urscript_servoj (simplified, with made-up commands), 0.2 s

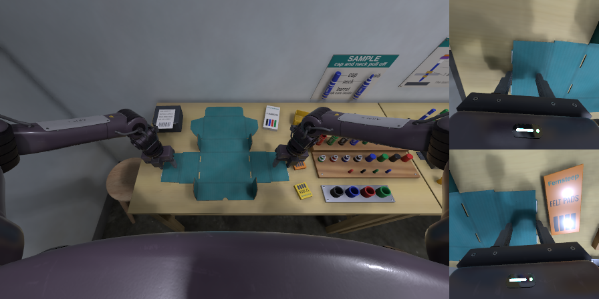R joints 76 43 -115 80 -50 2 127, 486 -243 818, -1 13 -99, 1 -99 -13, 51. L joints 75 45 -113 82 -51 -1 129, 479 242 818, 1 -13 -99, 2 -99 13, 51. Torso joints 828. Base. Head 0 58. Camera 125 0 1524, 53 0 -85, 0 -100 0
right: servoj([1.3331, 0.7518, -2.0015, 1.4001, -0.8793, 0.0292, 2.2188])
right: rq_move(137)
left: servoj([1.3096, 0.7788, -1.9658, 1.4381, -0.8862, -0.0143, 2.2516])
left: rq_move(137)
set_torso([0.828])
set_base([0.000, 0.000, 0.0000])
set_head([0.0012, 1.0134])

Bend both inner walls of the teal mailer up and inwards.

right: servoj([1.3619, 0.7638, -1.9820, 1.4520, -0.9129, 0.0205, 2.2470])
right: rq_move(140)
left: servoj([1.3527, 0.7850, -1.9713, 1.4902, -0.9083, -0.0136, 2.2902])
left: rq_move(140)
set_torso([0.829])
set_base([0.000, 0.000, 0.0004])
